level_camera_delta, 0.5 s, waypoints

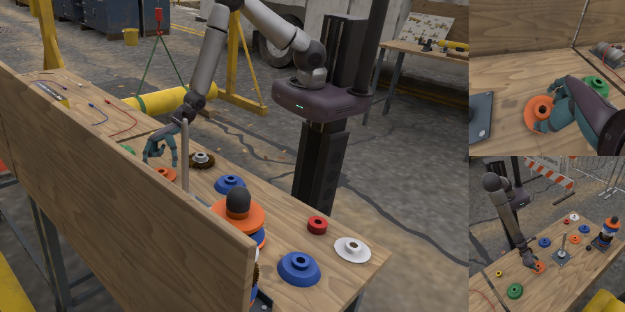R -204 603 1021, 6 86 -50, -99 0 -12, 50, tips 15 2 125, 16 91 125, 6 44 75, -10 40 66, -21 39 60. Base. Camera 653, 3 48 88, 100 -6 0

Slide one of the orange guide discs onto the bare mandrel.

R501501501501500500499t500500499i500500500m500500499r500500500l500500500 B499500500
